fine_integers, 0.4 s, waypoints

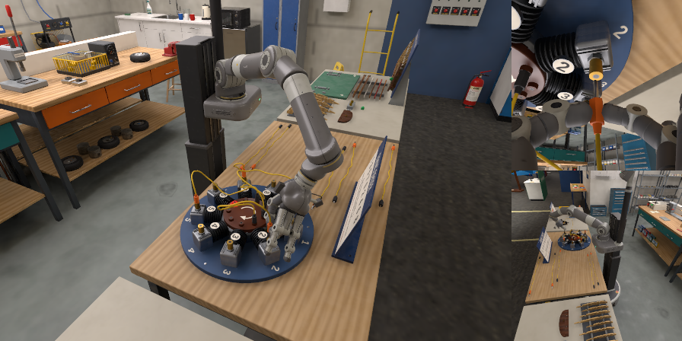R 415 -631 993, -45 -29 -85, 48 -88 4, 8, tips 0 -17 158, 30 105 172, 0 15 161, -30 96 176. Base. Camera 571 -1275 1644, -25 79 -56, 96 29 0
41463,-63071,99278,27741,6937,-7837,839,0,-1694,15774,3034,10541,17198,0,1475,16095,-3034,9584,17583,0,0,0

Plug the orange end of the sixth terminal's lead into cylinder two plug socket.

41549,-62973,98871,27732,6915,-7735,0,0,634,14233,3034,10913,16950,0,-2425,12595,-3034,9545,17601,0,0,-1
